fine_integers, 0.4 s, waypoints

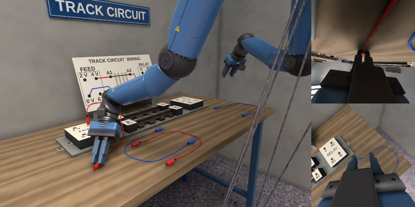R 433 -436 210, 54 -34 -77, -53 -85 0, 38. L 425 386 20, -39 54 -74, -81 -59 0, 12. Base. Camera -102 607 342, 72 -65 -26, -68 -74 -4
43296,-43573,21043,26841,-7651,9727,3836,42534,38609,2001,-23730,12037,9113,1200,0,0,0

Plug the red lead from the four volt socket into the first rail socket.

43290,-43560,21061,26842,-7652,9726,3836,47050,34249,10952,-25298,10987,4401,0,8,-6,-1
